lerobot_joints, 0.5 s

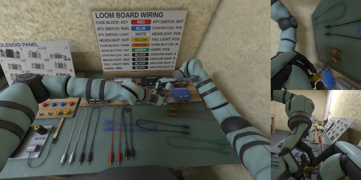R joints 43 35 -16 82 145 -115 13, 444 -136 136, -56 37 -74, 31 92 23, 1, tips 12 29 105, 14 48 106, 5 38 53. L joints 83 31 -82 106 54 -36 -7, 438 -132 117, 64 -29 -71, 42 91 0, 12, tips 14 -22 90, 14 -57 91, 5 -36 62. Torso joints 277. Base. Head -3 43. Camera 123 -5 543, 67 -4 -75, -5 -100 0
{"right_j1.pos": 43.4, "right_j2.pos": 35.5, "right_j3.pos": -16.3, "right_j4.pos": 82.4, "right_j5.pos": 145.1, "right_j6.pos": -115.2, "right_j7.pos": 13.0, "right_grip.pos": 1, "right_thumb_x.pos": 12.2, "right_thumb_y.pos": 29.3, "right_thumb_z.pos": 104.8, "right_index_x.pos": 14.4, "right_index_y.pos": 47.8, "right_index_z.pos": 105.9, "right_middle_x.pos": 5.2, "right_middle_y.pos": 37.5, "right_middle_z.pos": 52.7, "left_j1.pos": 83.1, "left_j2.pos": 30.9, "left_j3.pos": -82.4, "left_j4.pos": 105.8, "left_j5.pos": 54.3, "left_j6.pos": -36.3, "left_j7.pos": -7.1, "left_grip.pos": 15, "left_thumb_x.pos": 14.0, "left_thumb_y.pos": -22.2, "left_thumb_z.pos": 90.2, "left_index_x.pos": 14.3, "left_index_y.pos": -57.1, "left_index_z.pos": 91.1, "left_middle_x.pos": 5.1, "left_middle_y.pos": -36.3, "left_middle_z.pos": 61.6, "t1.pos": 277.4, "forward.pos": 0.0, "left.pos": 0.0, "turn_left.pos": 0.0, "pan.pos": -3.0, "tilt.pos": 42.9}

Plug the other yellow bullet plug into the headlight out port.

{"right_j1.pos": 46.2, "right_j2.pos": 36.1, "right_j3.pos": -16.1, "right_j4.pos": 85.1, "right_j5.pos": 138.5, "right_j6.pos": -111.7, "right_j7.pos": 16.0, "right_grip.pos": 0, "right_thumb_x.pos": 13.7, "right_thumb_y.pos": 44.3, "right_thumb_z.pos": 99.7, "right_index_x.pos": 16.1, "right_index_y.pos": 33.0, "right_index_z.pos": 100.0, "right_middle_x.pos": 5.2, "right_middle_y.pos": 37.5, "right_middle_z.pos": 52.5, "left_j1.pos": 81.3, "left_j2.pos": 33.6, "left_j3.pos": -81.2, "left_j4.pos": 111.6, "left_j5.pos": 52.2, "left_j6.pos": -39.6, "left_j7.pos": -3.9, "left_grip.pos": 15, "left_thumb_x.pos": 14.1, "left_thumb_y.pos": -21.3, "left_thumb_z.pos": 90.7, "left_index_x.pos": 13.8, "left_index_y.pos": -57.6, "left_index_z.pos": 91.3, "left_middle_x.pos": 5.1, "left_middle_y.pos": -36.4, "left_middle_z.pos": 62.0, "t1.pos": 277.4, "forward.pos": 0.2, "left.pos": 0.0, "turn_left.pos": 0.0, "pan.pos": -3.0, "tilt.pos": 42.8}
